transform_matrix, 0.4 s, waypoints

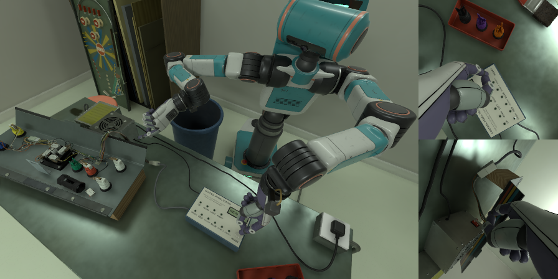R 410 -548 124, -7 -96 -27, 95 2 -30, 0, tips 32 78 95, 29 110 116, 5 29 74, -8 26 69, -19 29 65. L 673 -201 119, -3 -79 -62, -22 -60 77, 0, tips 33 -78 94, 29 -110 116, 6 -29 74, -8 -26 69, -19 -28 64. Camera 870 -252 601, -66 -8 -75, -18 98 6
right matrix: -0.289 0.955 -0.067 0.410 0.277 0.016 -0.961 -0.548 -0.916 -0.297 -0.269 0.124; gripper: 0.000; thumb: 0.032 0.078 0.095; index: 0.029 0.110 0.116; middle: 0.005 0.029 0.074; ring: -0.008 0.026 0.069; little: -0.019 0.029 0.065
left matrix: 0.974 -0.223 -0.032 0.673 -0.163 -0.596 -0.786 -0.201 0.157 0.771 -0.617 0.119; gripper: 0.000; thumb: 0.033 -0.078 0.094; index: 0.029 -0.110 0.116; middle: 0.006 -0.029 0.074; ring: -0.008 -0.026 0.069; little: -0.019 -0.028 0.064

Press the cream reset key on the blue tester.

right thumb: 0.033 0.078 0.094; middle: 0.005 0.029 0.075; little: -0.018 0.029 0.065
left matrix: 0.974 -0.224 -0.032 0.675 -0.163 -0.596 -0.786 -0.206 0.157 0.771 -0.617 0.097; thumb: 0.033 -0.079 0.094; index: 0.029 -0.110 0.115; little: -0.018 -0.029 0.064
